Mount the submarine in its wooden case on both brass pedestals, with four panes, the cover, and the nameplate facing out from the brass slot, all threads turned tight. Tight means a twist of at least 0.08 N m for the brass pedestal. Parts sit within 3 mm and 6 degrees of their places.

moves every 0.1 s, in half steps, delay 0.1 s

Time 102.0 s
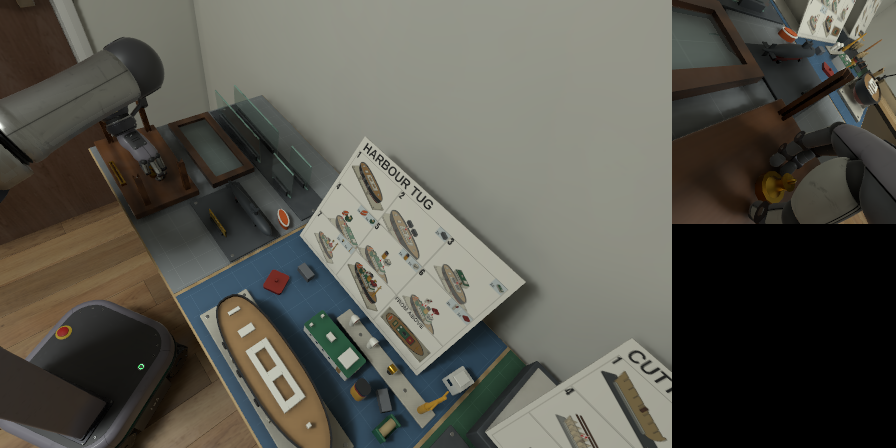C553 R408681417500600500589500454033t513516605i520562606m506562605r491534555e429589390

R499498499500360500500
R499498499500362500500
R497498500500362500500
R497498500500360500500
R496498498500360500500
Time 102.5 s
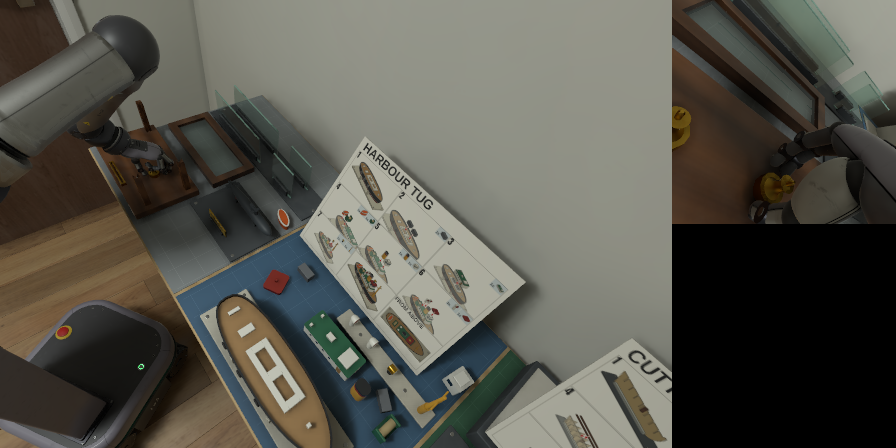C553 R408681417500600500585500553033t513516605i520562606m506562605r491534555e432579385

R496498498500360500500
R496498498500360500500
R497498500500370500500
R499498499500390500500
R501498499501422499500
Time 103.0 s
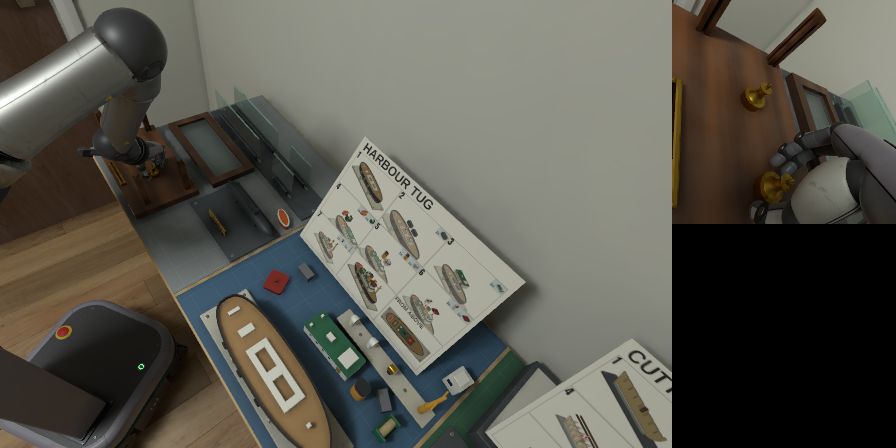C553 R408681417500600500504500600033t513516605i520562606m506562605r491534555e439572374

hold
R500498500501484501500
hold
hold
R497498500500500500500
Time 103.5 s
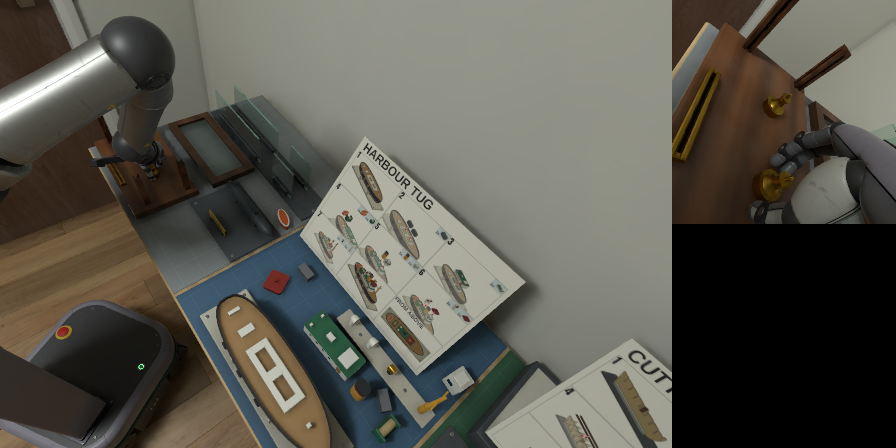C553 R408680417500600500485500599033t513516605i520562606m506562605r491534555e442572370

Rt500505500i500494500m500495500
Ri500493500
Rt500505500i500493500m500495500
R499500501t500505500i499492500m500495500
Rt500500499i499492500m500495500
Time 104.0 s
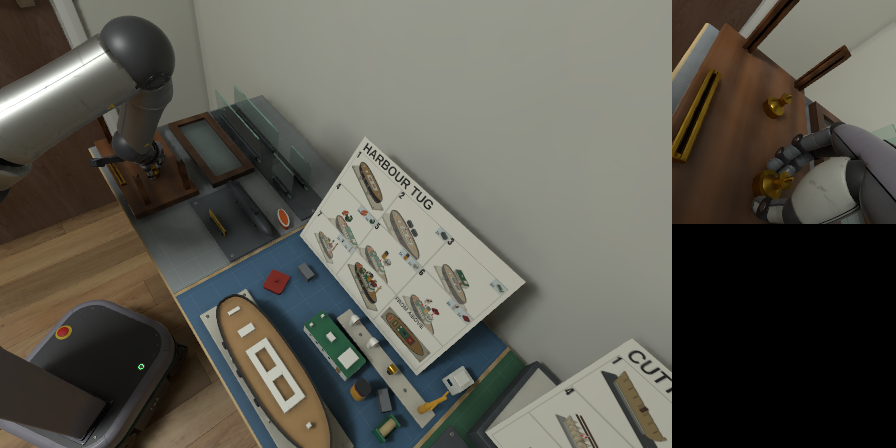C553 R408680417500600500485500599022t513521605i520555606m506556605r491534555e442572370

Rt500499500i500498499m500494500
Rm500494500
Rt501511498i499491497m500497498r500500499
Rt501519495i498487497m499495497r500500497
Rt502522493i497486496m499493496
